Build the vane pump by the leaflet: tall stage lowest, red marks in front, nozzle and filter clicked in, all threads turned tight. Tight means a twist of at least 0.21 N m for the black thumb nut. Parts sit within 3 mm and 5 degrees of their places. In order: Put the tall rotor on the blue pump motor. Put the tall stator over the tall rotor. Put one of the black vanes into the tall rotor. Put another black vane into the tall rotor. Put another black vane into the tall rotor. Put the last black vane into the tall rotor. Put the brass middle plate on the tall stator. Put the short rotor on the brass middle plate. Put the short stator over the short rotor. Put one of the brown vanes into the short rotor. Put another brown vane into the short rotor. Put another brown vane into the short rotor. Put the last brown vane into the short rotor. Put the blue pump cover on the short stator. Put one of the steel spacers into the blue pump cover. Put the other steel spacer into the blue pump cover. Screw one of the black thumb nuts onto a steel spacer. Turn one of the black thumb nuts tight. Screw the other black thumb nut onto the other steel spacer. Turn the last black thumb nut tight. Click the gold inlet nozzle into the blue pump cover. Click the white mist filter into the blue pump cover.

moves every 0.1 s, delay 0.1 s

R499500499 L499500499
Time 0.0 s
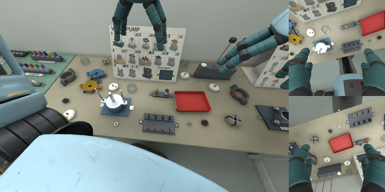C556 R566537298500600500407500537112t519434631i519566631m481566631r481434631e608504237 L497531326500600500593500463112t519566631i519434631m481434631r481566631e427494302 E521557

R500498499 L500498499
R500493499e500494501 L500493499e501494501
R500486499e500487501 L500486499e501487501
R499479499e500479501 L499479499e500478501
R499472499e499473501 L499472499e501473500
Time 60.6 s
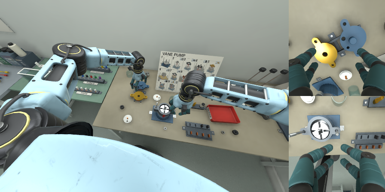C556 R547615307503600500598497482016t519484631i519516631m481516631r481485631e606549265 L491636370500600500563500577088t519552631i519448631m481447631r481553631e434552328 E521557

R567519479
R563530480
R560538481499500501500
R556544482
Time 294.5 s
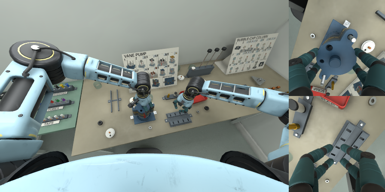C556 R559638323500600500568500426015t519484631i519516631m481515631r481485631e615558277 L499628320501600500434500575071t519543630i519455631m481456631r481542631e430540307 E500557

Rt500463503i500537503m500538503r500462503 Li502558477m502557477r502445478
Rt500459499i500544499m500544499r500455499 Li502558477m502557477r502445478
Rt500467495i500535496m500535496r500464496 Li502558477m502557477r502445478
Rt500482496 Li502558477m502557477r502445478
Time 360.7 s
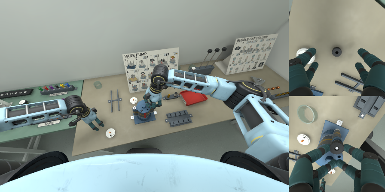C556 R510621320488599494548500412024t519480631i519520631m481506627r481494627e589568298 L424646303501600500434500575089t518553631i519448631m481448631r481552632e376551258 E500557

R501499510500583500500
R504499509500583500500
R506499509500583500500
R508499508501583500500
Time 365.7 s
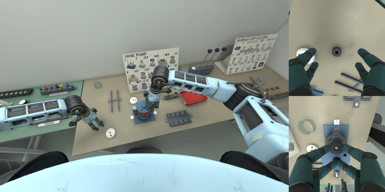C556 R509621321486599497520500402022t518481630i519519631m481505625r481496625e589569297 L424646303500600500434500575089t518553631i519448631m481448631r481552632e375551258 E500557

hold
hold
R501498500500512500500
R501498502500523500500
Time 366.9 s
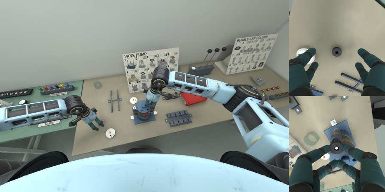C556 R509621323486599503477500403022t518481630i519519631m481505625r481496625e589571296 L424646303500600500434500575089t518553631i519448631m481448631r481552632e375551258 E500557

R502498500501512500500
R503498502501524500500
R504498503500534500500i499453463e499501500
R504498503500537500500
R504498502500529500500
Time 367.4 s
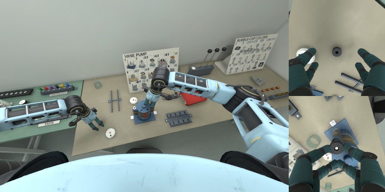C556 R509621324487599506460500408022t517481630i519519631m481505625r481496625e589571296 L424646303500600500434500575089t518553631i519448631m481448631r481552632e375551258 E500557

hold
hold
Rt502534481i499452463
Ri499452463
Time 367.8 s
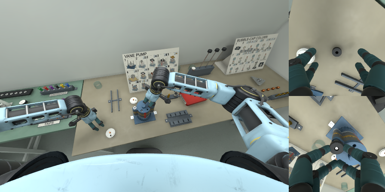C556 R510621324488599508440500420022t517481630i519519631m481505625r481496625e589572296 L424646303500600500434500575089t518553631i519448631m481448631r481552632e375551258 E500557

Ri499452463
R502499499500503499500i498453463
R503498500500512499500i498453463
R504498501500524500500i498452463
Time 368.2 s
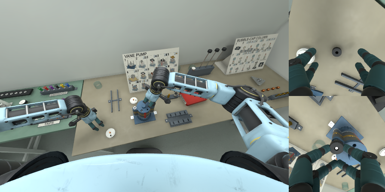C556 R510621325488599509439500421022t518481630i519519631m481505625r481496625e589572296 L424646303500600500434500575089t518553631i519448631m481448631r481552632e376551258 E500557

R505498502500533500500i498452463
R506498502500536500500i498452463
R505499501500529500500i498452463
Ri498452462
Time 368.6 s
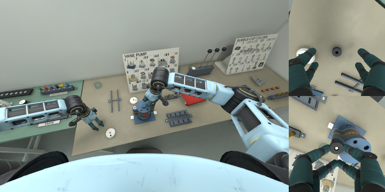C556 R511621325491599511420500439022t518481630i519519631m481505625r481496625e588573296 L424646303500600500434500575089t518553631i519448631m481448631r481552632e375551258 E500557

Ri498452462
R504498496i498453462
Ri498453462
Ri498452462
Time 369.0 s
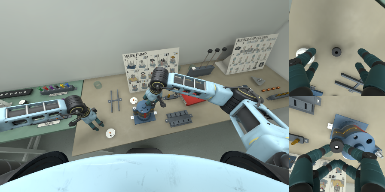C557 R511621326492599513412499452021t518481630i519519631m481505625r481496625e588574295 L424646302501600500434500575089t518553631i519448631m481448631r481552632e376551257 E500557

Rt501526488i498460475m500475483r500524483
R503499496500500499500t500510497i499485494m500491495r500509495
Rt500499500i500501500m500501500r500499500
R503499496t500497500i500503500m500503500r500497500
Rt501495500i500504500m500504500r500495500
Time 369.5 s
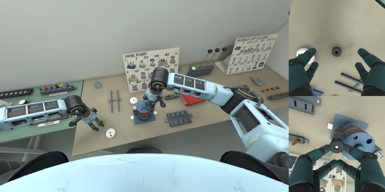C557 R511621326493599513412500453024t518480631i519520631m481507626r481495626e588574295 L424646302501600500434500575089t518553631i519448631m481448631r481552632e376551257 E500557

Rt501491500i500507500m500514503r500485503
Ri500507499m500516504r500483504
Rt500496500i500505499m500515504r500484504
Ri500502500m500510503r500489503
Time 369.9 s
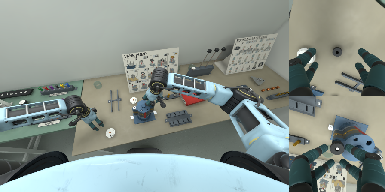C556 R511621326493599513412500453039t519472631i519527631m481517628r481484628e588574296 L424646303500600500434500575089t518553631i519448631m481448631r481552632e375551258 E500557

Rm500506502
Ri500499500m500504501r500496501
Ri500499500
hold
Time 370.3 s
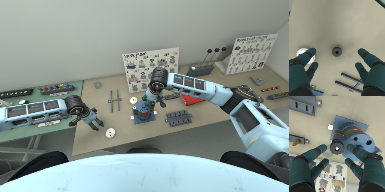C556 R511621326493599513412500453041t518471631i519528631m481527631r481473631e588574296 L424646303500600500434500575089t518553631i519448631m481448631r481552632e375551258 E500557

hold
R501491499t500504500i500495500m500495500r500504500 L501500500t500487501i500511500m500511500r500489500
R502482500500499500500 L502501501t500487501
R510474506500492499500t500504500m500495500r500504500 L503502501501500499500t500488500i500511500m500510500
R519473515501482498500t500504500i500495500m500495500r500504500 L503502502t500490499i500511499m500510499r500490499
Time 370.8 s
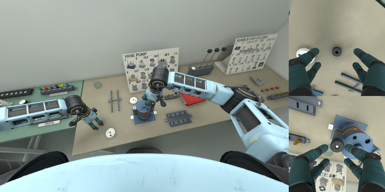C556 R512618326493599513412500452034t518475631i519525631m481524631r481475631e588573296 L424646303500600500434500575070t518542632i519456632m481456632r481544632e375551258 E500557

R530481524501472498500t500504500i500496500r500504500 L504503502502500498500t500489500i500511500m500511500r500489500
R537492530501465497500t500504500i500496500r500504500 L504503502502499498500t500489500i500512500m500511500r500489500
R540504532500461497500i500495499m500495499r500505499 L505503502503499498500t500495500i500505500m500506500r500494500
R539511532500459496500t500513496i500478492m500478491r500521492 L505504502503499497500t500497500i500505500m500505500r500495500
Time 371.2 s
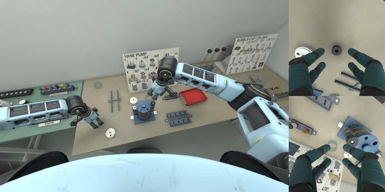C556 R520613333492599511429502430025t518479631i519520631m481520631r481480631e592568296 L425647304502600502434500575047t518530631i519467631m481467631r481533631e376552259 E500557

R536517530500458496500t500505499i500491498m500491497r500508498 L505504503503500497500t500496499i500506499m500506499r500494499
R534522528501457495500t500515495i500479491m500479491r500521491 L504504503503500497500t500485496i500521494m500521494r500479494
R530527525500457495500t500494503i500511504m500512504r500489504 L504504503503500497500t500494498i500509498m500509498r500491498
R528532523500457495500 L504504503503500497500t500503501i500498501m500498501r500502501
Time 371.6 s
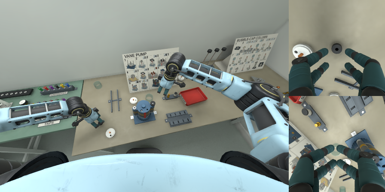C556 R530619342492599507465504406000t518490628i519504626m481506626r481493626e597566294 L426649305505600505433500575027t518521629i519478629m481478629r481522629e376552259 E500557

R525537520499458495500 L504504502503500497500
R524541518499458495500t500496501 L504504502502500497500i500492502
R522545517499459495500 L504504502502499498500
R521547516499461495500 L503503502502499498500t500501500
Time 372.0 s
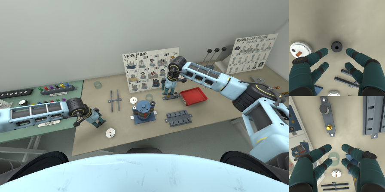C556 R538630349495600503508503400021t518481631i519518631m481519631r481481631e596567294 L427650306508599508433500574038t518527631i519473631m481473631r481527631e376552259 E500557

R518543514499467495500i500501500 L503503502
R514535511499475496500 L503502502
R509523507500484497500 L503502501501500499500
R505512503500492499500
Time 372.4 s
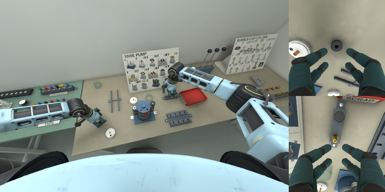C556 R543642353499600500541500409022t518481631i519519631m481519631r481480631e592570295 L428651307510599509433500574040t518528631i519472631m481472631r481528631e376553260 E500557

L501500499
hold
hold
hold
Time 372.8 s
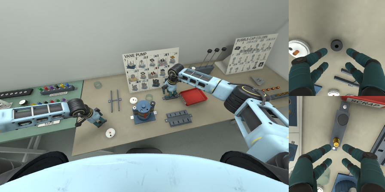C556 R544645354500600500545500411023t518481631i519519631m481519631r481480631e591571295 L428651307510599510433500574040t518528631i519472631m481472631r481528631e376553260 E500557

hold
hold
R500499499 L501499499
R499499499 L502499499
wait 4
L501506499
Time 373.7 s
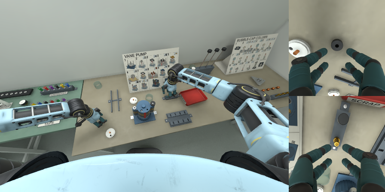C556 R544644354500600500545500411023t518481631i519519631m481519631r481480631e590571295 L428651307510599510433500574040t518528631i519472631m481472631r481528631e376553260 E500557

L500513499500501500500
L500519499
L500520499
L501515499
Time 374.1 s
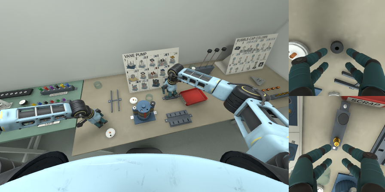C556 R544644354500600500545500411023t518481631i519519631m481519631r481480631e590571296 L428655307510599509433500574040t518528631i519472631m481472631r481528631e377554261 E500557

hold
hold
L500500499
hold
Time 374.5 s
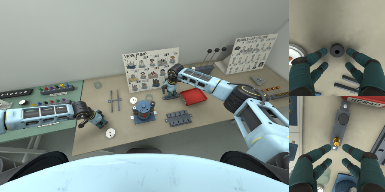C556 R544644354500600500545500411023t518481631i519519631m481519631r481480631e590571296 L428658307511599509433500575040t518528631i519472631m481472631r481528631e377555263 E500557

hold
Lt500494500i500506500m500507500r500493500
Lt500488500i500512500m500513500r500487500
Lt500488500i500512500
Lt500497499i500505499m500505498r500495498
Lt500493497i500512496m500510496r500490496
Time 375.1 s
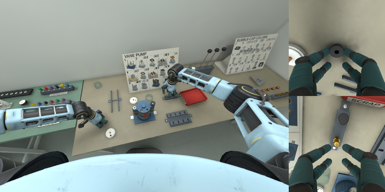C556 R544644354500600500545500411023t518481631i519519631m481519631r481480631e590571295 L428658307511599509433500575026t518520632i519479632m481481632r481519632e377555263 E500557

Lt500488494i500521491m500517492r500483492
L501498499t500484494i500524490m500520491r500480491
L503490500500499500500t500483494i500525489m500516492r500484492
L507479500500497500500i500526489m500510495r500490495
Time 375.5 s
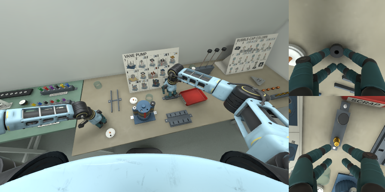C556 R544644354500600500545500411023t518481631i519519631m481519631r481480631e590571295 L428658307511599509433500575023t518519630i519480631m481494626r481506626e377555263 E500557

L518464503500494500500
L528451505500491500500
L538443507500488500500
L544439509500486500500e507488521
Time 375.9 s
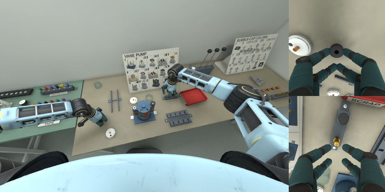C556 R544644354500600500545500411023t518481631i519519631m481519631r481480631e590571296 L432650308510599510430500571023t518519630i519480631m481494626r481506626e377554262 E500557

L547439509500485500500
L550439510500484500500
L553443510500483500500
L558448511500483500500
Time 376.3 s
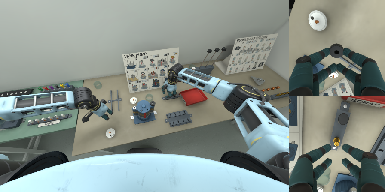C556 R544645354500600500545500411023t518481631i519519631m481519631r481480631e590571296 L445632311508599511420500560023t518519630i519480631m481494626r481506626e379550269 E500557

L564459513500483500500e542487560
L570470514500483500500
L573482515500484500500
L572490514500486499500
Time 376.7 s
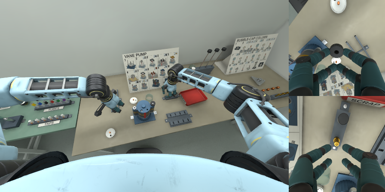C556 R544645354500600500545500411023t518481631i519519631m481519631r481480631e590571296 L463618315506599513410500544023t518519630i519480631m481494626r481506626e390547285 E500557

L563496512500489499500
L550498509
L532500505500496499500
L516500502501498499500
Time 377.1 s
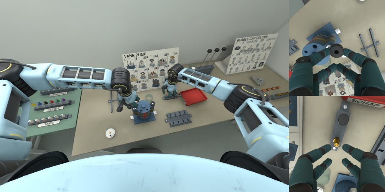C557 R544645354500600500545500411023t518481631i519519631m481519631r481480631e590571295 L483616319504599513405499532023t518519630i519480631m481494626r481506626e407547299 E500557

hold
hold
hold
hold
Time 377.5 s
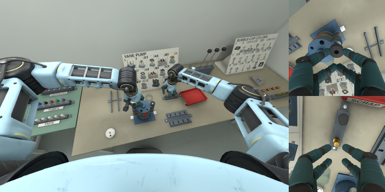C556 R544645354500600500545500411023t518481631i519519631m481519631r481480631e590571295 L487616320504599513405500531023t518519630i519480631m481494626r481506626e411547301 E500557

L500499499
hold
R500499499 L498501499501500499500
L497504499
L497506499501501498500
L498507499
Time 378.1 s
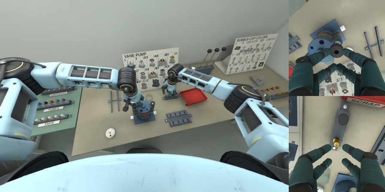C556 R544645354500600500545500411023t518481631i519519631m481519631r481480631e590571295 L487616320505599514405500531023t518519630i519480631m481494626r481506626e410548301 E500557

L499508499e501501500
L499508499500500500500
L500507499
L500505499
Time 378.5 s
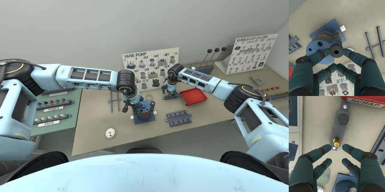C556 R544644354500600500545500411023t518481631i519519631m481519631r481480631e590571295 L487618320506599514405501531023t518519630i519480631m481494626r481506626e409548301 E500557

hold
hold
hold
hold
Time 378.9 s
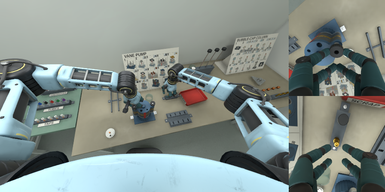C557 R544644354500600500545500411023t518481631i519519631m481519631r481480631e590571295 L487620320506599514405501531023t518519631i519480631m481494626r481506626e410548301 E500557

Lt500485495i500526488
hold
L499500498
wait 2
L499499498500503500500
L499499498500508500500t500486495i500524489m500508496r500492496
L501499497500519500500i500524490
L502500496500532500500t500487496i500523491m500507497r500493497
L504500494500550500500
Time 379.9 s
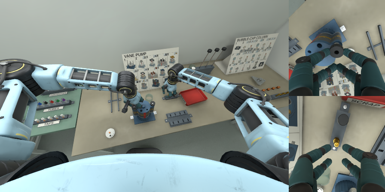C557 R544644354500600500545500411023t518481631i519519631m481519631r481480631e590571295 L487620320507599514407501537023t518519631i519480631m481494626r481506626e409548300 E500557

L505500492500565500500i500522491
L505500490500576500500e497495499
L504500489500581500500
L501500488500583500500
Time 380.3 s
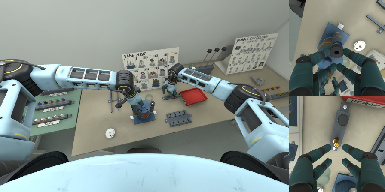C557 R544644354500600500545500411023t518481631i519519631m481519631r481480631e590571295 L489620318513599508442501582023t518519631i519480631m481494627r481506627e408548300 E500557

L499500487500583500500
L496500487500584499500
L494500488500584499500
L491500490500584500500
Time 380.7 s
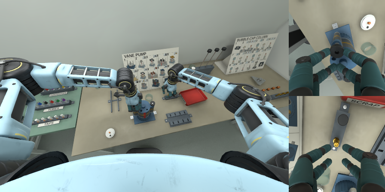C556 R544644354500600500545500411023t518481631i519519631m481519631r481480631e590571295 L489620315514599495524501597023t518519631i519480631m481494627r481506627e409547301 E500557

L490500491500584500500e510499505
L488500493500583500500e513497506
L487500496499583500500e513495506
L487500498499583500500
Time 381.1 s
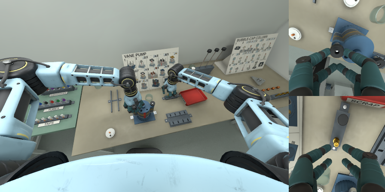C556 R544645354500600500545500411023t518481631i519519631m481519631r481480631e590571295 L487620312506599486590501544023t518520631i519480631m481494627r481506627e411548302 E500557

L487500501500584501500
L488500503500584501500
L489500505500584501500
L490500507500583500500m500506497r500494497
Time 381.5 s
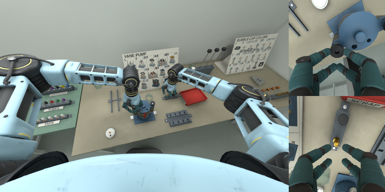C556 R544644354500600500545500411023t518481631i519519631m481519631r481480631e590571295 L483620312493599487592501460023t518520631i519480631m481494627r481506627e415546303 E500557

L492500509500583500500
L495500510500583500500e503491501
L497500510500583501500
L500500510500583501500
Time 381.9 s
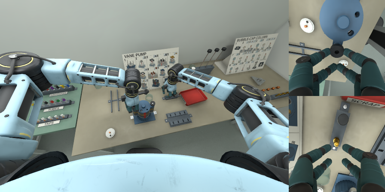C556 R544644354500600500545500411023t518481631i519519631m481519631r481480631e590571295 L481620315486599497529501404023t518520631i519480631m481494627r481506627e416545304 E500557

L502500510500583501500
L504500509500583501500
L506500507500581500500
L507500505500573500500
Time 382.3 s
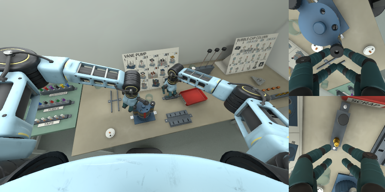C557 R544644354500600500545500411023t518481631i519519631m481519631r481480631e590571295 L481620318488599509447501416023t518520631i519480631m481494627r481506627e416542304 E500557

L506500503500560500500
L504500501501541500500
hold
hold
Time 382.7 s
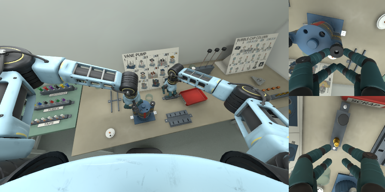C557 R544644354500600500545500411023t518481631i519519631m481519631r481480631e590571295 L484620320496599515405501468023t518519631i519480631m481494627r481506627e414541303 E500557

L499500499500503500500
hold
hold
hold
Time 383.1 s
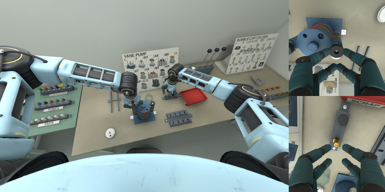C556 R544644354500600500545500411023t518481631i519519631m481519631r481480631e590571295 L484620320497599516403501477023t518519631i519480631m481494627r481506627e413541303 E500557

L498500498500497500500t500491497i500517494m500505498r500495498
L498500498500492500500t500497499i500506498m500502499r500498499e503497501
L496500497500480500500t500501500i500499500m500499500r500501500
L495500497500467500500t500503500i500497500m500497500r500503500
L493500495500449500500t500505500i500496500m500495500r500505500
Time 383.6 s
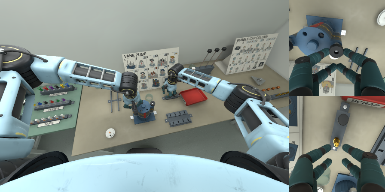C556 R544644354500600500545500411023t518481631i519519631m481519631r481480631e590571295 L483620320496599515406501467026t518520631i519478631m481493627r481507627e414540303 E500557

L493500493499435500500t500507500i500494500m500487503r500513503
L493499491499424500500t500504500i500495500m500486503r500514503
L494499489499419499500i500499500m500487503r500513503
L496499488500417500500i500502500r500508502
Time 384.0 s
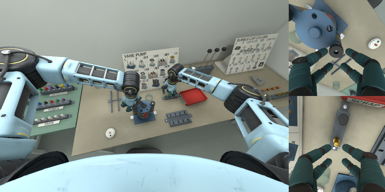C556 R544644354500600500545500411023t518481631i519519631m481519631r481480631e590571295 L481620318488599509446501416038t518526631i519472631m481482629r481519629e416542303 E500557

L499499488500417500500m500495501r500505501e502506501
L501500488500416500500m500497501r500503501
L503500488500416499500
L505500489500416499500
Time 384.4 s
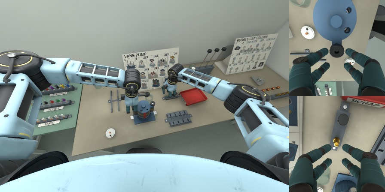C556 R544645354500600500545500411023t518481631i519519631m481519631r481480631e590571295 L481620315486599496529500404036t518526631i519474631m481476631r481525631e416544304 E500557

L507499491500416499500
L509499493500416500500
L510499495500416500500e493503497
L511500497500416500500
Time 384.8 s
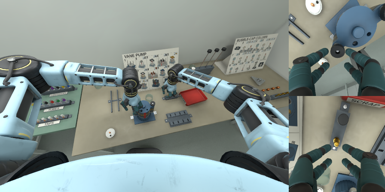C556 R544645354500600500545500411023t518481631i519519631m481519631r481480631e590571295 L483620312495599487592500461035t518526631i519474631m481475631r481525631e414547303 E500557

L511500499500416500500
L511500502500416500500
L510500504500416500500
L508500506500416500500
